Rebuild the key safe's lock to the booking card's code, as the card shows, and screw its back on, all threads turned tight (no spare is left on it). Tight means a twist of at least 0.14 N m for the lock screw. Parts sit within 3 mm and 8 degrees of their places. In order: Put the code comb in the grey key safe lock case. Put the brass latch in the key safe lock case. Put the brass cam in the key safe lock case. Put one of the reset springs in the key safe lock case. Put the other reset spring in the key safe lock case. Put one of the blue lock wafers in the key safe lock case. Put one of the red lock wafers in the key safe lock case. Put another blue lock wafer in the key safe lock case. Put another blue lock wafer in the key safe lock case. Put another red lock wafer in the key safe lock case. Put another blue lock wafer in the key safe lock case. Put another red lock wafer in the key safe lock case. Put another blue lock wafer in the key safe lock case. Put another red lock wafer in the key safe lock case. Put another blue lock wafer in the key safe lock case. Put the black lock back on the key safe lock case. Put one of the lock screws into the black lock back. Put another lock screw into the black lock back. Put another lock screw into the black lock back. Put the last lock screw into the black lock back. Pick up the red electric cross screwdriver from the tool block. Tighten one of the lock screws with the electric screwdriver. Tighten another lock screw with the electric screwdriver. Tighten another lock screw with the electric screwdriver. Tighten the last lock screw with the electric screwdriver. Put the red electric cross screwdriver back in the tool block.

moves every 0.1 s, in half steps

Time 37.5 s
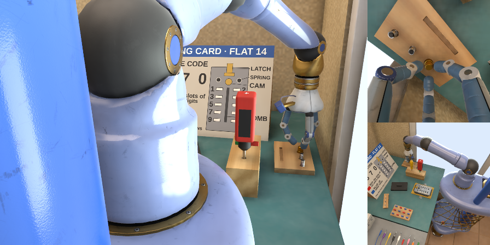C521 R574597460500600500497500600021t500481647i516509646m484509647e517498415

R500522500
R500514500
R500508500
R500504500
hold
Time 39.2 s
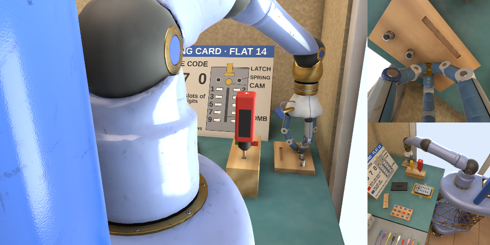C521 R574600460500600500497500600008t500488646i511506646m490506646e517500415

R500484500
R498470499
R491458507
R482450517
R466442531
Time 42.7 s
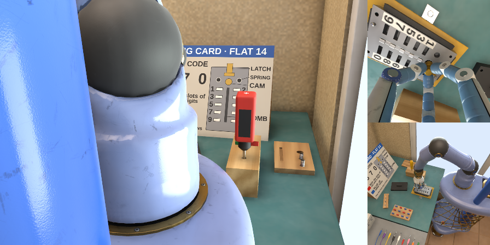C521 R490594427500600499523501597008t500488647i510506646m489505647e461460400

R500506500
R504504502t500508496i492496496
R504506502
R502506501
R500506500
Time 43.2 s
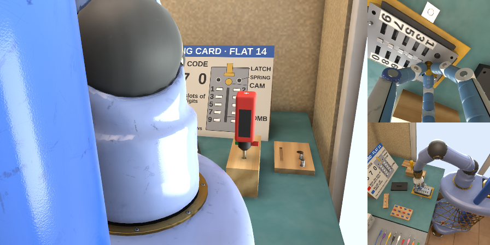C521 R490596427502600497523502597008t500488646i510506646m489505647e460462401

hold
hold
hold
R500500500t500504499i496497498m505497498
Rt500499500i499500500m501500500
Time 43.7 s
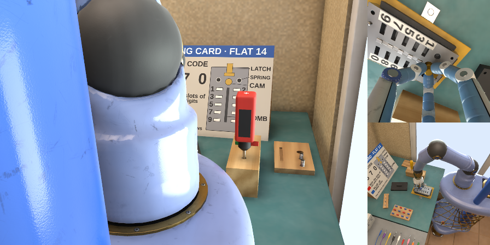C521 R490596427502600497523502597009t500487647i511506646m489506647e460462402

Ri501501500m499500500
Rt500499500i501501500m499501500
Rt500498499i502501499m498501499
Rt500497499i502501499m498501499
Rt500496500i504502500m496503500
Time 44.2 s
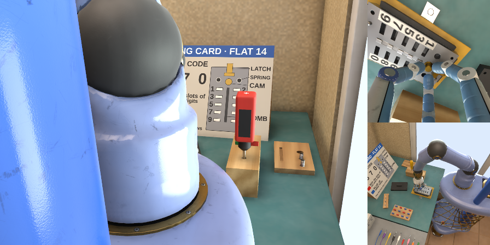C521 R490596427502600497523502597014t500485646i513508646m487507646e460462402

hold
hold
Rt500499500m499501500
Rt500499500
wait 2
R501492498t500501500m501499500
R502482501
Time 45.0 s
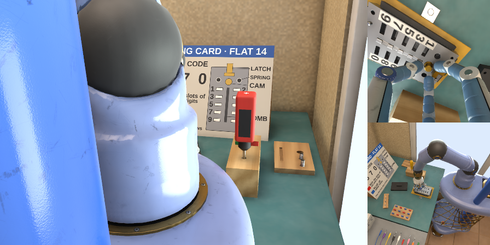C521 R490595427502600497523502597021t500481647i516509646m484509647e460462401

R510472508
R520466519500498500500
R537460537500494500500
R552456553502494501500
R561454568502494501500
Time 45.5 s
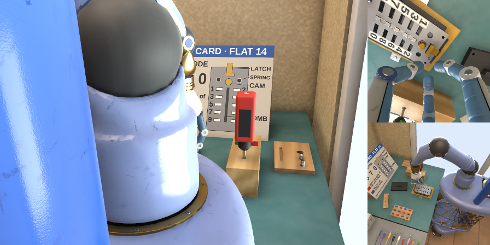C521 R498586434502600498520502598020t500482647i516509646m485509647e462459400

R563454578500492500500
R562456581500492500500e524522525
R559456582502492501500e528524527
R561456583502494501500
R563456579502494501500
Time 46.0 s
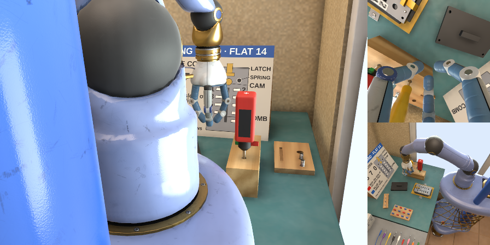C521 R512575453501600498514502599020t500482647i516509646m485509647e470464406

R569456575502492501500
R574462569502492501500
R587476557502492501500
R596494541504490502500
R602512515504490502500e573540517
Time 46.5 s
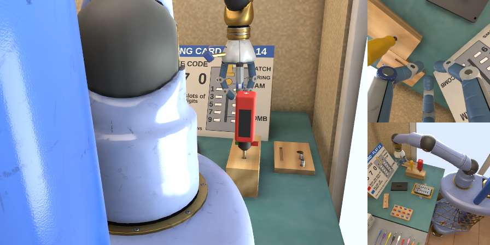C521 R535566471501600498506502600020t500482647i516509646m485509647e487474413

R601526489504492502500e567534510
R598536466503492499500e560522501
R591538451503492499500e554512494
R581544440e548508494
R571552436502496501500e546510493
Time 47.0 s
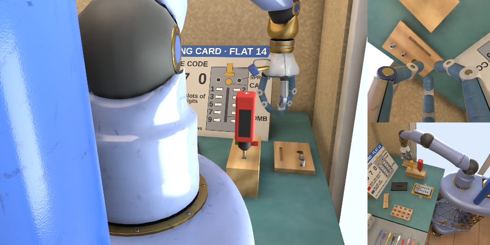C521 R560575463500600499499501600020t500482647i516509646m485509647e503481414

R559564440
R550570447501498498500
R533562462501498498500
R521550476
R509536489
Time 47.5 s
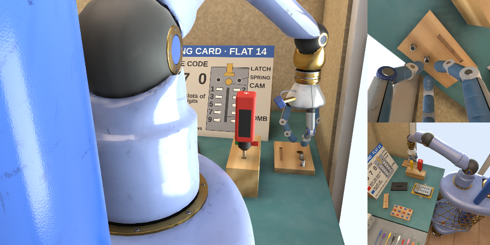C521 R571591451500600500497500600020t500482647i516509646m485509647e513486413

R503522497
R500510500
hold
hold
hold
hold
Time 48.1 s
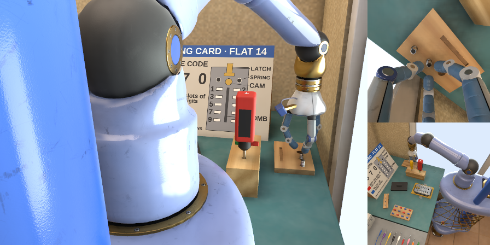C521 R572595450500600500497500600020t500482647i516509646m485509647e514488413

R500508500
R500518500
R500522500
R500520500
R499516497
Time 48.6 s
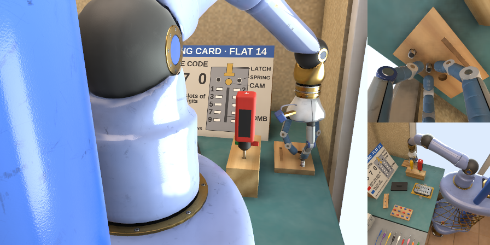C521 R572599450500600500497500600020t500482647i516509646m485509647e514491414

R501510498
R500504500
hold
Rt500503500i498499500m503498500
Rt500505500i496498500m505497500
Rt500505500
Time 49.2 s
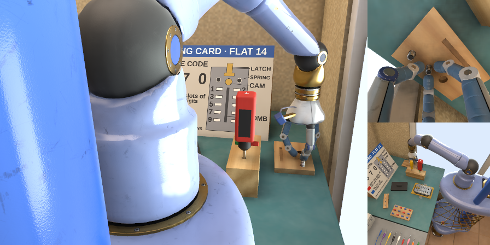C521 R571600450500600500497500600016t500485647i515509646m487507647e515492414

Rt500505500i496498500m505497499
Rt500505500i496498500m505497499
Rt500505500i496498500m505497500
Rt500502499i498499499m502499499
Rt500505496i493495495m507496495
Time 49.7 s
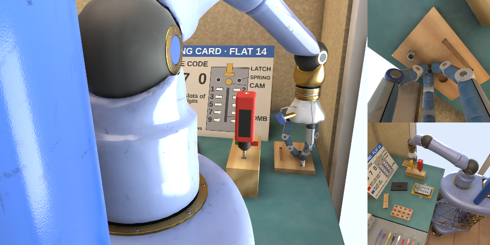C521 R572600450500600500497500600007t500490647i511507647m491505648e515491414

Rt500509494i488493492m512493491
Rt500510494i487492492m514492491
Rm513493492
hold
hold
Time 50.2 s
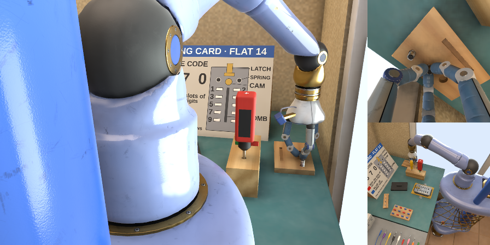C521 R571600450500600500497500600005t500490646i510506646m492504646e515492414

R500484500
R500468500
R493454506500498500500e483476500
R484446513
R468430526499496502500
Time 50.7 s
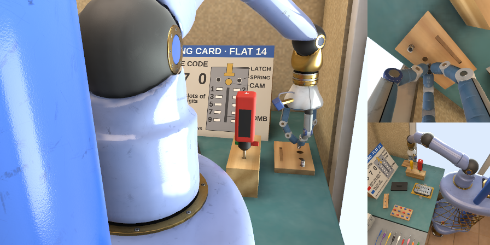C521 R569590452500600500496500600005t500490646i510506646m492504646e511486414

R456418534499492502500
R443416539500490500500
R434420540498490499500
R425424536498488499500
R418428532500486500500e439458490
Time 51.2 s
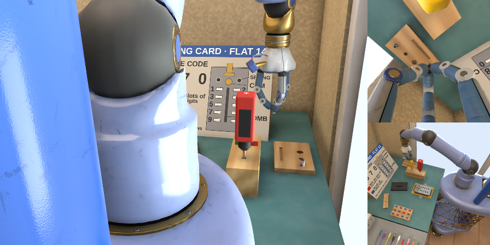C521 R555570461501600500487500599005t500490646i510506646m492504646e499474412

R412430520499484502500
R409436506499482502500
R403450489499480502500
R401470473499480502500
R403504458498480499500
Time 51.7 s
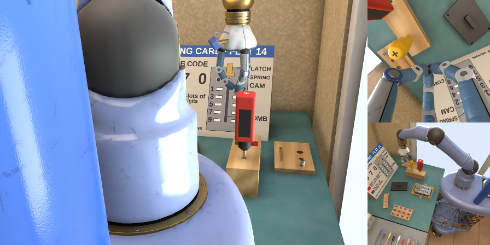C521 R528556460500600501470499595005t500490646i510506646m492504646e483459404

R411534449498480499500e446468469
R417552443497482501500e454480475
R425558441497482501500
R426562438499482502500
R429560436500484500500
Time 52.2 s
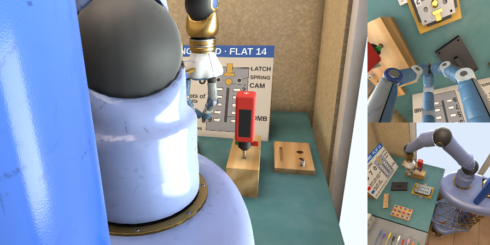C521 R506571445500600501454499589005t500490646i510506646m492504646e472453397

R429560436498484499500
R427560440498484499500t500509496m513495493
R427562445500484500500
R433560451499486502500
R450554464499488502500e487518516
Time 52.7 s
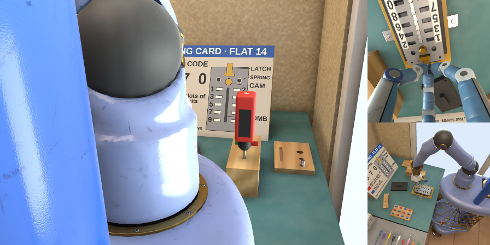C521 R489585432500600500443500582005t500491646i511506646m492505646e468453396

R468546478500492500500e492520520
R485534490500496500500e501518518
R494522498
R500510500
hold
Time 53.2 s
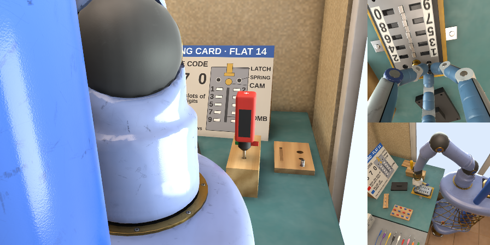C521 R485593429500600500440500580005t500491646i511506646m492505646e467457399

hold
R500500500
R501502498498500504500
R501504498498500506500
R503506499
R502506501
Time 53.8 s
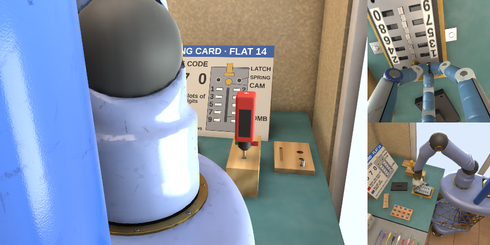C521 R485594429498600499440499580005t500491646i511506646m492505646e469458400

R501506503
R501506503
R501506503
R500504500
hold
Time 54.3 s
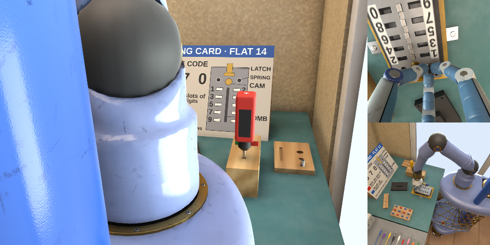C521 R485596429498600499440499580005t500491646i511506646m492505646e470459402

hold
hold
Rt500504498i493496497m507497497
Rt500499500i499500500m501500500
Ri501500500m499500500
Rt500499500i501501500m499501500
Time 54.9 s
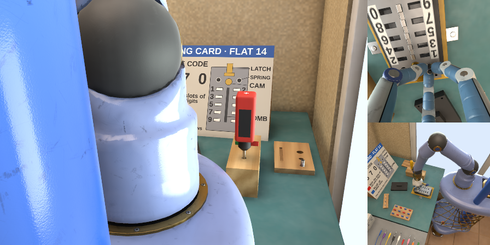C521 R485596429498600499440499580007t500489646i511507647m491505647e470459402

Rt500498499i502501499m498501499
Rt500497499i502501499m498502499
Rt500494500i504502500m495503500
hold
Ri501501501
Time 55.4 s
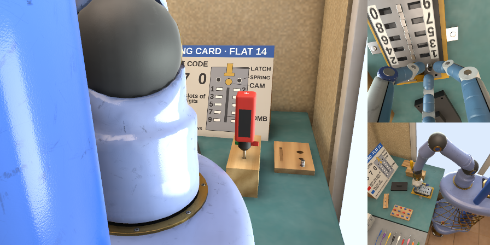C521 R485596429498600499440499580017t500483646i515509646m486508646e470459402

hold
hold
hold
R500492500
R502482501
R506472507
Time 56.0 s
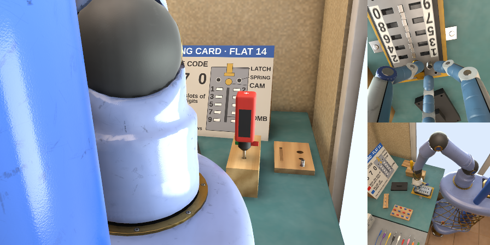C521 R485594429498600499440499580019t500482646i515509647m485509646e469458400

R512460513
R524446527
R536434538500502500500i501500500
R548426546
R555422546
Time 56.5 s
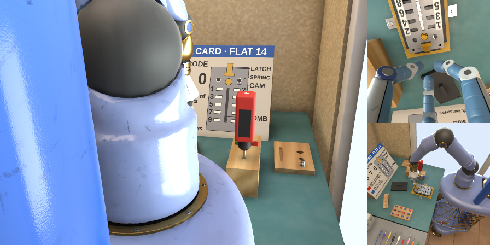C521 R494577438497600500441499581019t500482646i516509647m485509646e470452395

R561422542499502497500e510486487
R567422538e513488490
R569422532500502500500e521488491
R576424526500502500500
R584434517501504498500
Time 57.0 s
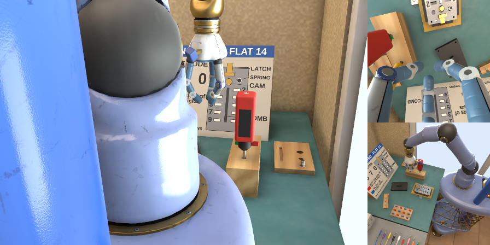C521 R510559446498600499442499581020t500482646i516509647m485509646e475448392

R591446509
R599462501
R606478495500502500500
R608494490501504498500
R606510485501504498500e549524524
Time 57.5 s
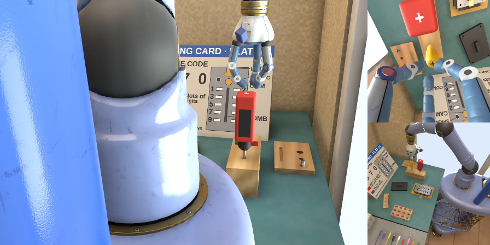C521 R539550445499600500445500583020t500482646i516509647m485509646e487449394

R597532483
R588554486501502498500
R572574488501502498500
R558588491501502498500
R551594492501502498500
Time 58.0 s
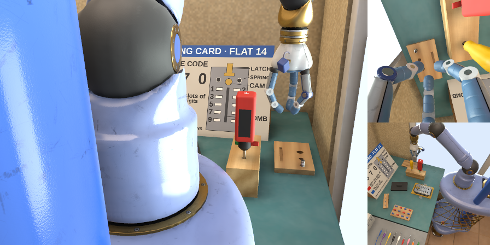C521 R559568442499600499446500584020t500482646i516509647m485509646e502460402

R547596495e544562531
R543594496503502499500e543564528
R538590498
R526574500
R515556500
